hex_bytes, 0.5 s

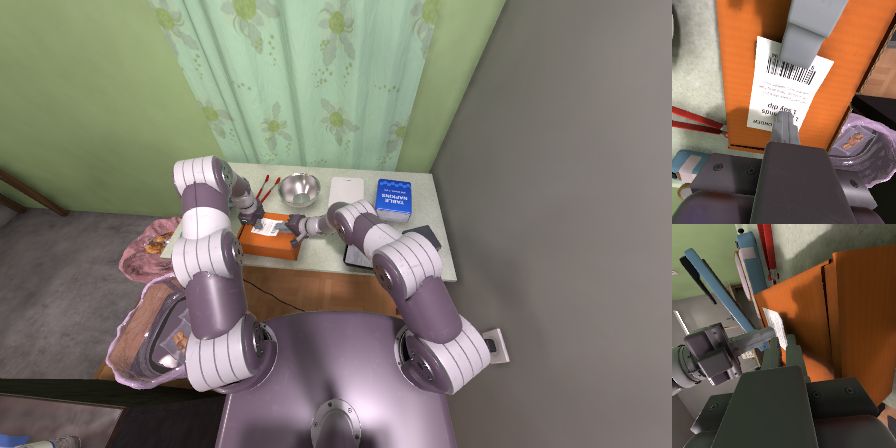R -222 741 502, -85 45 27, 44 89 -11, 11. L -313 747 514, 0 100 3, -16 3 -99, 0. Base. Head 0 55. Camera 1567, 0 82 57, 100 0 0

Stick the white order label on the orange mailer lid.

8488635EF8037FC81ABD38028007F7800800800FD7800800800800800
